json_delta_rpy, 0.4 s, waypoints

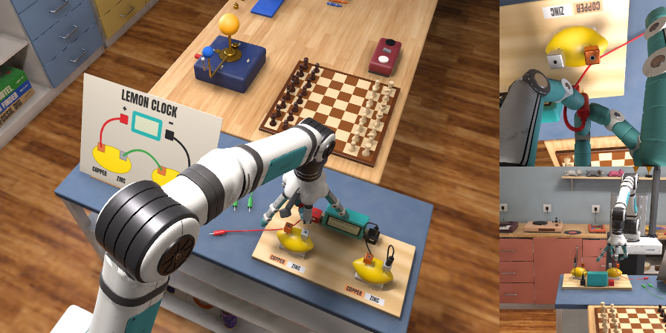R 580 -149 146, 1 -1 -100, 87 50 1, 7, tips 0 -12 132, 94 -31 144, 7 10 132, -7 9 132, -100 -33 140. Base. Camera 40 -263 1008, 55 26 -79, 42 -91 0

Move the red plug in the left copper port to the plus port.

{"arm": {"position": {"x": 10.4, "y": -3.7, "z": -4.5}, "rotation": {"roll": 0.8, "pitch": 0.0, "yaw": -36.3}, "grip": 0.00, "thumb": {"thumb_x": 0.0, "thumb_y": 14.0, "thumb_z": -12.8}, "index": {"index_x": -0.1, "index_y": 0.1, "index_z": 0.1}, "middle": {"middle_x": -7.1, "middle_y": -12.0, "middle_z": -10.0}, "ring": {"ring_x": 7.3, "ring_y": -10.7, "ring_z": -10.8}, "little": {"little_x": 0.0, "little_y": 0.1, "little_z": 0.2}}, "base": {"forward": -0.2, "left": -0.2, "turn_left": 0.0}}
